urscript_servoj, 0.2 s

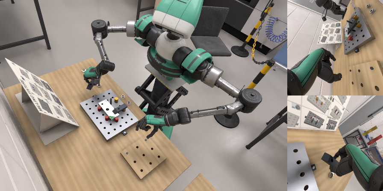R joints 87 43 -90 113 53 -115 116, 459 -201 90, -11 -12 -99, 58 -82 4, 13, tips 16 26 124, 16 64 125, 7 45 63, -10 42 56, -22 41 51. L joints 79 99 -82 129 103 -24 -58, 452 278 149, 57 2 -82, -35 91 -22, 32, tips 15 -14 124, 15 -79 125, 6 -44 74, -10 -40 66, -21 -39 60. Torso joints 273. Base. Camera 850 563 970, -51 -43 -75, -75 64 14
servoj([1.5213, 0.7466, -1.5684, 1.9666, 0.9223, -2.0135, 2.0186]) # right
rq_move(220) # right
set_thumb([0.016, 0.026, 0.124]) # right
set_index([0.016, 0.064, 0.125]) # right
set_middle([0.007, 0.045, 0.063]) # right
set_ring([-0.010, 0.042, 0.056]) # right
set_little([-0.022, 0.041, 0.051]) # right
servoj([1.3714, 1.7340, -1.4282, 2.2580, 1.8060, -0.4265, -1.0051]) # left
rq_move(169) # left
set_thumb([0.015, -0.014, 0.124]) # left
set_index([0.015, -0.079, 0.125]) # left
set_middle([0.006, -0.044, 0.074]) # left
set_ring([-0.010, -0.040, 0.066]) # left
set_little([-0.021, -0.039, 0.060]) # left
set_torso([0.273])
set_base([0.000, 0.000, 0.0000])

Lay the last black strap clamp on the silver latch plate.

servoj([1.6925, 0.5757, -1.7258, 1.8611, 1.1859, -2.0238, 2.2858]) # right
rq_move(255) # right
set_thumb([0.017, 0.040, 0.120]) # right
set_index([0.017, 0.052, 0.122]) # right
set_little([-0.021, 0.041, 0.051]) # right
servoj([1.3705, 1.7347, -1.4314, 2.2569, 1.8106, -0.4234, -1.0117]) # left
rq_move(170) # left
set_thumb([0.015, -0.015, 0.124]) # left
set_torso([0.275])
